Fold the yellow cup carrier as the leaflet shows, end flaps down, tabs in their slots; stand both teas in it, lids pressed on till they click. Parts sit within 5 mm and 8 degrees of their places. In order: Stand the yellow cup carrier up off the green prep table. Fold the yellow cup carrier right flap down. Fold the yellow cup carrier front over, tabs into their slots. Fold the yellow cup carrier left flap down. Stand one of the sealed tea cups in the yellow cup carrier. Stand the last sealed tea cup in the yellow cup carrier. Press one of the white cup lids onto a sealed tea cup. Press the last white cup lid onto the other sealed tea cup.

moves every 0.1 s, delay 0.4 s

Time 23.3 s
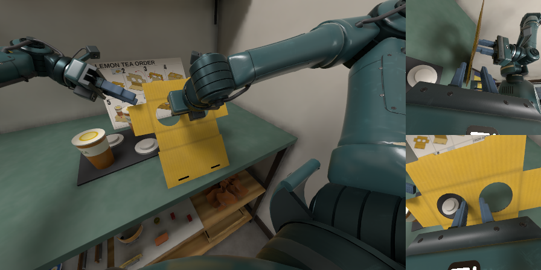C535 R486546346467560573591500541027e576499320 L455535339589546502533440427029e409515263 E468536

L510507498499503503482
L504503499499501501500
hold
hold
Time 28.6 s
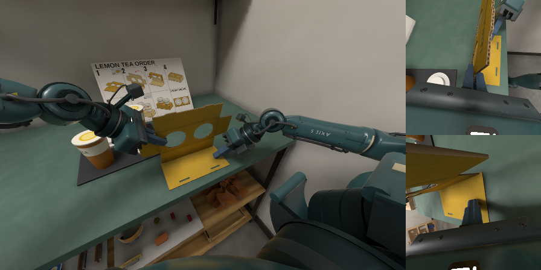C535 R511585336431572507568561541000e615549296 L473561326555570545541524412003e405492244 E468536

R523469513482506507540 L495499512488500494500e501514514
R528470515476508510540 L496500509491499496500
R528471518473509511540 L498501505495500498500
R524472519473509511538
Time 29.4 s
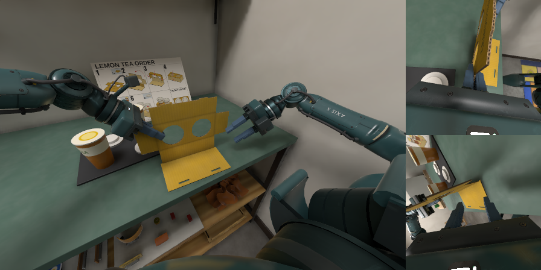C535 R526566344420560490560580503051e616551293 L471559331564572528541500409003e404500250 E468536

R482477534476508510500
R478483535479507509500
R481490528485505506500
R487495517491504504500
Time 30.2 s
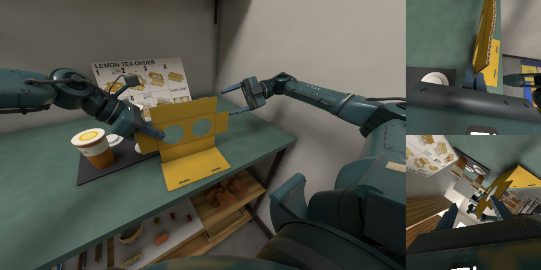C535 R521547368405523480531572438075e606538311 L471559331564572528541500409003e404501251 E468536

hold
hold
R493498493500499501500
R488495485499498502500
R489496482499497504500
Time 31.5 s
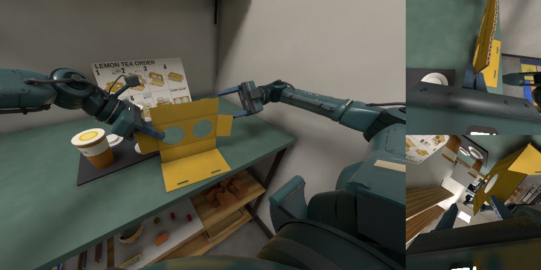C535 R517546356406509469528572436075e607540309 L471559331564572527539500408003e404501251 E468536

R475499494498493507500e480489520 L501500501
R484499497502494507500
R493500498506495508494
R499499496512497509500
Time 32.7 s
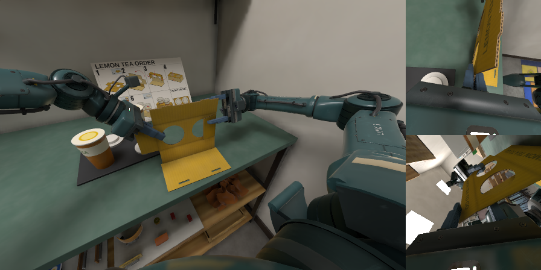C535 R504545344420492441513594470057e596536320 L471559331564572529541500409003e404500251 E468536

R502508496508499503468
R501507498505499501500
R500504500502500500500
hold
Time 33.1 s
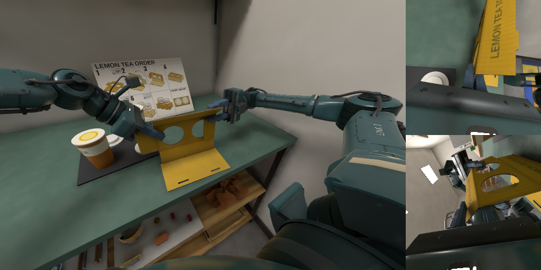C535 R505546341423498436503600493032e596536320 L470560331563573529541501409003e404500251 E468536

hold
hold
hold
hold
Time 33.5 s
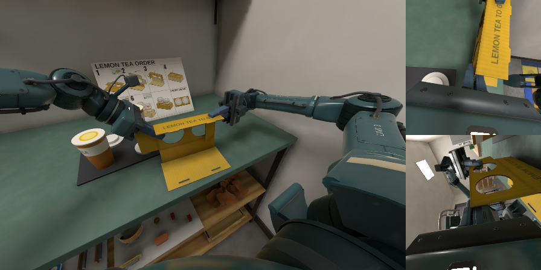C535 R506548340424500435499600500002e597537320 L471559331563572529541500409003e404500250 E468536

L500501499500500500510
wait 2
R500500500
L496494499500500500511
L488486495
L480476491
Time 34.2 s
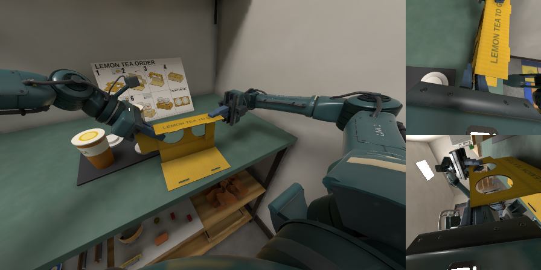C535 R506548340424500435500600500002e596537320 L471560331563572529541500409012e404500250 E468536

L475470488
L475471493
L480479502
L485490513
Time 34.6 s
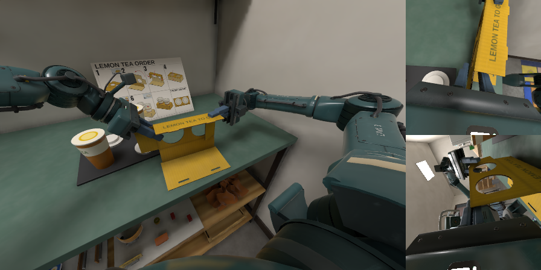C535 R506548340424500435500600500002e597537320 L468557330563572529541500409024e402499248 E468536

L488499521
L492511518e506508515
L498525507
L504531494500500501526
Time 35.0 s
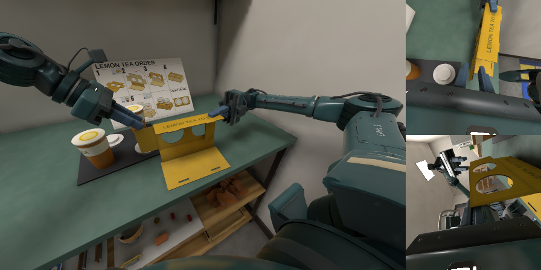C535 R506548340424500435500600500002e597537320 L458545328564571529541501409024e398497242 E468536

L508529483
L514523481500502500500
L520518484500505500500
L525514493500508500500
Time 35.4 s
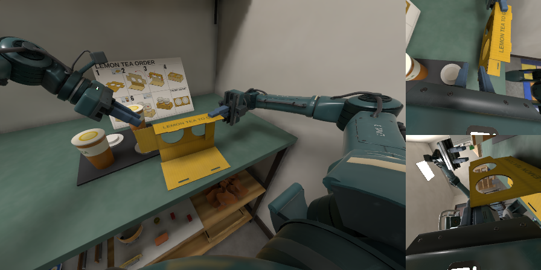C535 R506548340424500435500600500002e597537320 L455550334564572529541500409024e400501247 E468536

L529509503500511500500
L528506509499509500500
L526503512
L519501510500501500500e516499513
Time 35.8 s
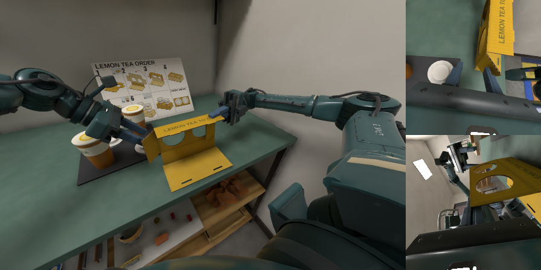C535 R506548340425501434501600501002e596536321 L460559328564572528539501408049e397502245 E468536

Re499496501 L510501505e509497506
Le502499501
L500500500
L499500500500500500460
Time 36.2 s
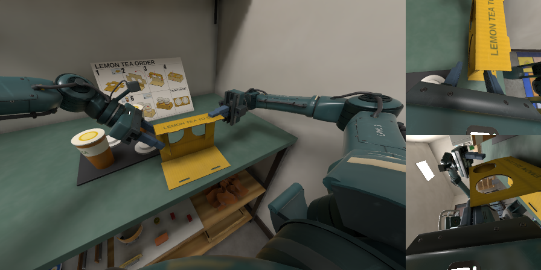C535 R506548340424500435500600500002e597537320 L472562330567572519528500404050e403506254 E468536

L500499500500500500460
L500500501501499500460
L500500501501499500461
L499500500500500500500
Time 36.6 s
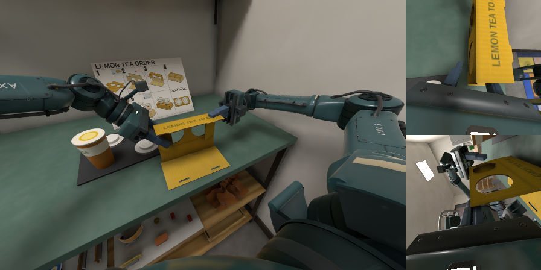C535 R506548340424500435500600500002e596536320 L474563331567572519527500404050e405506256 E468536

hold
hold
hold
hold
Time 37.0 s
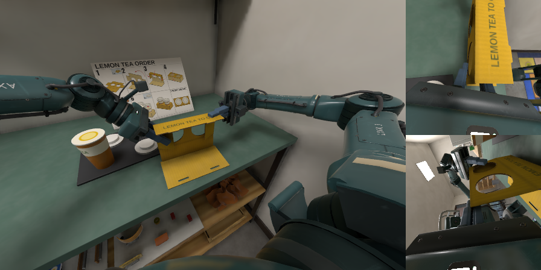C535 R506548340423500436500600500002e597536320 L474563331567572520528501404021e405505255 E468536

hold
hold
hold
L500500499500501500517
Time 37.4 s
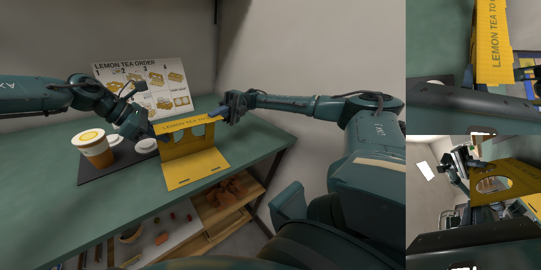C535 R505548340423500436500600500002e597536320 L474562332567572520528501404005e405505255 E468536

hold
hold
hold
L500500501
hold
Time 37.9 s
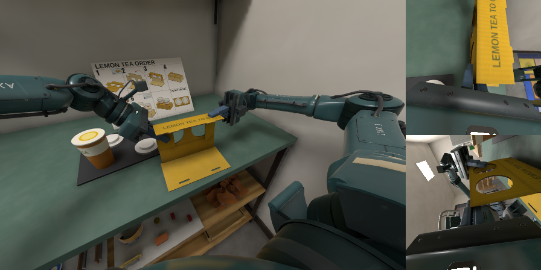C535 R506548340423500436500600500002e597536320 L474563331567572520529501404009e405505255 E468536

L496499499500499500522
L489496495500497500500
L480493488500495500469
L471491481500492500500
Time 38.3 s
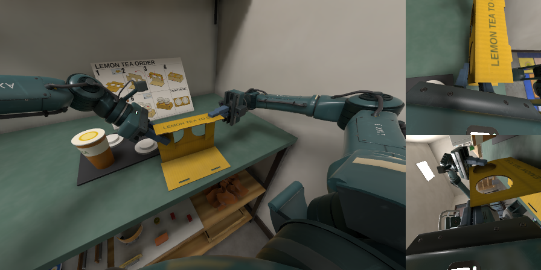C535 R506548340423500436500600500002e597536320 L474562331567572520528501404022e405505255 E468536

L477497473500492500500
L498511465500495499500
L517521461500498499500e494490482
L523525460500499499500
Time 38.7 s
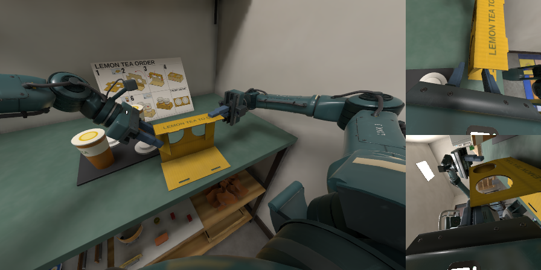C535 R506548340423500436500600500002e597536320 L469561329566572522532501405040e402504251 E468536

L525527465
L526531474
L524529485500500500500
L517523493
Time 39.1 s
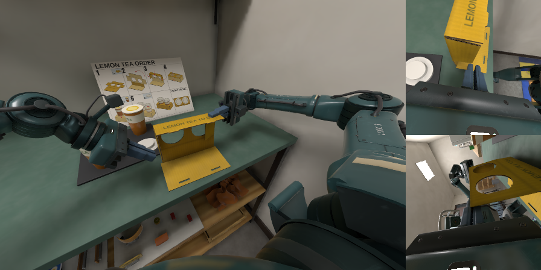C535 R506548340424500435500600500002e597536320 L468566313564571529540501408000e395499239 E468536

L510514498
hold
L501502500
hold
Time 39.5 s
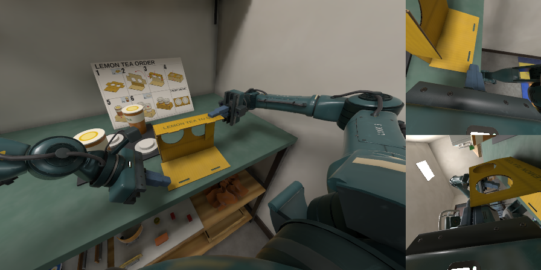C535 R506548340424500435500600500002e596536320 L478578303564571529541500409000e398498242 E468536

hold
hold
L500506502500499499500
L500512503500498499500
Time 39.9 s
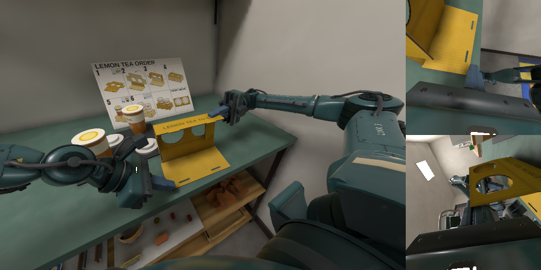C535 R506548340424500435500600500002e596536320 L480581303564571529541500409000e400499245 E468536

L499514503
R500501500501500500500 L500513501
R502503496506500502500 L500511501
R503505493511500505500 L500511500
R504508492514500507500 L500511500499500501500
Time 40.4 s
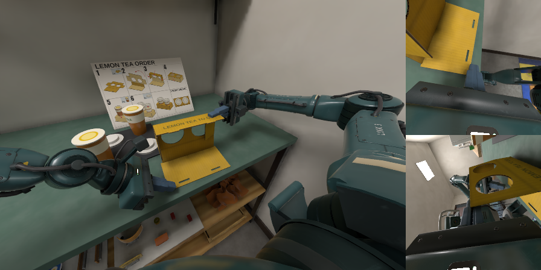C535 R506548340424500435500600500002e597536320 L480583303565570530542500409000e399501246 E468536

R505510491517500507500
R505511489519500508500
R505512490520499509500
R505514491520499509500
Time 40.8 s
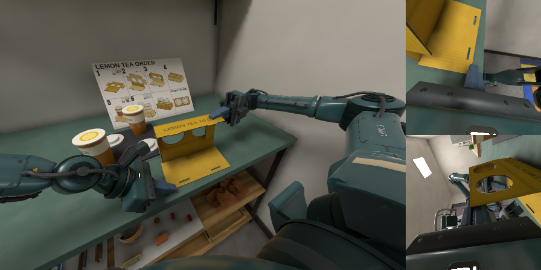C535 R506549339424502435496600508002e598536319 L480586304565569531542501409000e399503248 E468536

R505516492521500509500
R504517493521500508500
R503518495519500508500
R503519496519500508500
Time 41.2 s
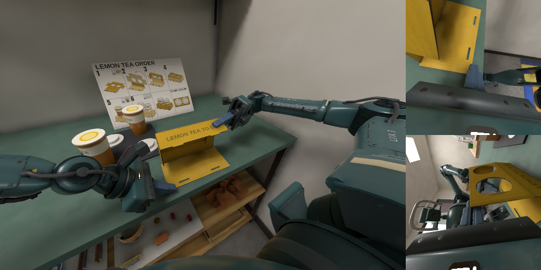C535 R508552334423509436486594530002e602538315 L480586304565569531543501410000e399503248 E468536

R502520496520500508500
R502520497521500508500
R502519498520500508500
R501518500519501508500
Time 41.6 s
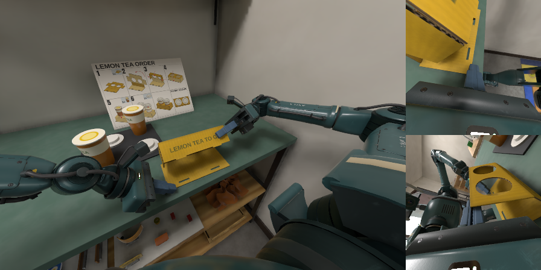C535 R510559330422517440471576558002e606541311 L480586304565569532543501410000e399503248 E468536

R500517501518501507500
R500515501515501506500
R500513501513501505500
R501513500513501505500
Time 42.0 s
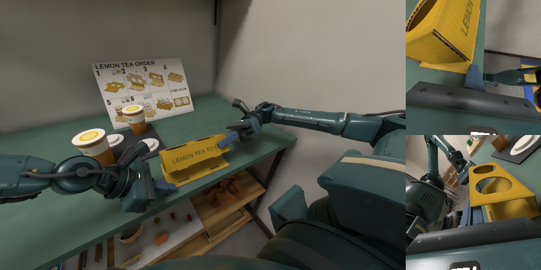C535 R511566327419523446462551577002e609542306 L480586304565569532543501410000e399503248 E468536

R501513500513501505500
R501512500512501504500e504505491
R501511500510501503500e503506492
R500507501506501501500
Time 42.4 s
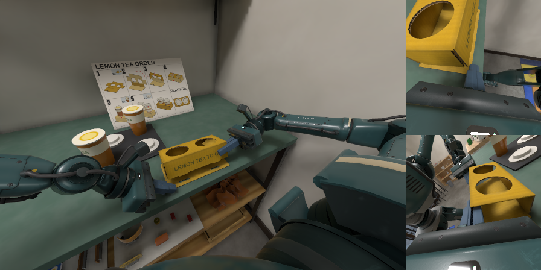C535 R512572327417525451458530586002e611543304 L480586304565569531543501410000e399503248 E468536

hold
R500502501501501499500
hold
R500502502
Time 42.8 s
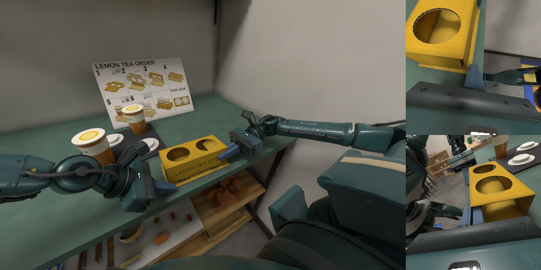C535 R512577326414526456457510590002e612544301 L480586304565569531542501409000e399503248 E468536

hold
R500502502501501499500
R500502502503501500500
R500503502505501501500
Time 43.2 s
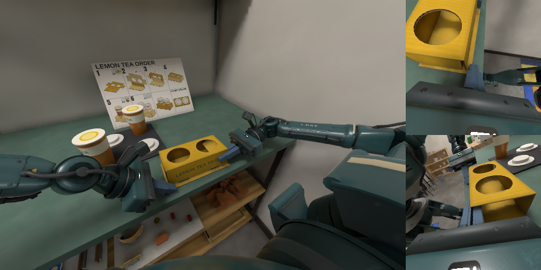C535 R512578326414527456457508590002e613545301 L480586304565569531542501409000e399503248 E468536

R500504501506501502500
R501505501506501502500
R500506501504501501500
R500507501503501500500
R500508501
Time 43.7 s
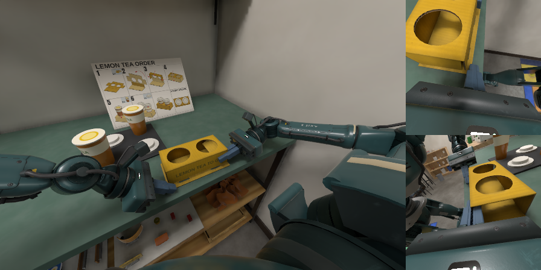C535 R512578326414527457457504590002e613545300 L480586304565569531542501409000e399503248 E468536

R500509501
hold
hold
R500505501 L500504500
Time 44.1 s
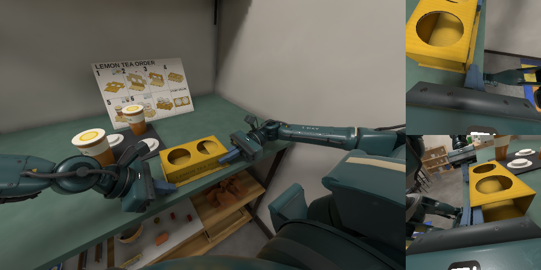C535 R512580326413526459457498590002e613545299 L480586304565569531542501409000e399503248 E468536

R500503501 L500496500
L500480499
L501464500499499501500
L503458502
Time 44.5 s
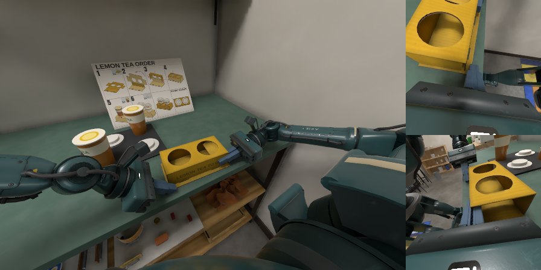C535 R512581326412526459457497590002e613545300 L480586304565569531542501409000e399503248 E468536

L506461505500499500500
L515473514
L524487522e523494518
L529497528e528499527
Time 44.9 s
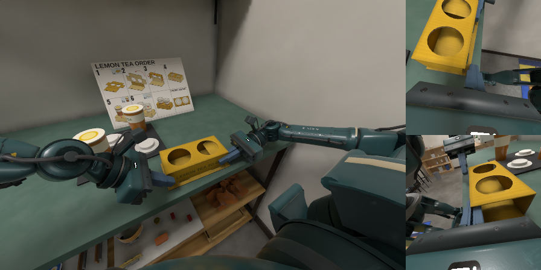C535 R513580325412526459457497590002e614545299 L480575304564571531543500410000e400497244 E468536

L528502527e527504527
L520507519
L510510509
L503514504
